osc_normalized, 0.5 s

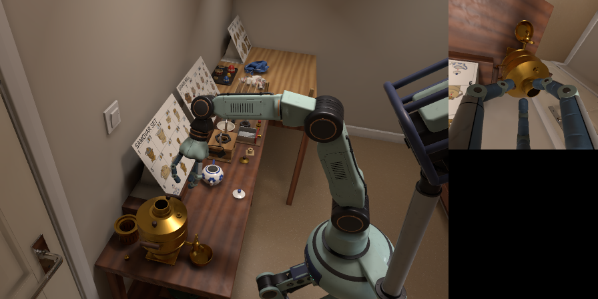R 495 -134 303, 26 28 -92, 54 75 39, 37, tips 0 -26 146, 23 14 147, -23 13 146. Base. Camera 553 655 1039, -17 -78 -61, -98 17 6

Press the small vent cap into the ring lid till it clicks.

[0.000, 0.000, 0.000, 0.000, 0.000, 0.000, 0.47, 0.000, 0.000, 0.000, 0.000, 0.000, 0.000, 0.000, 0.000, 0.000, 0.506, 0.027, -0.003]
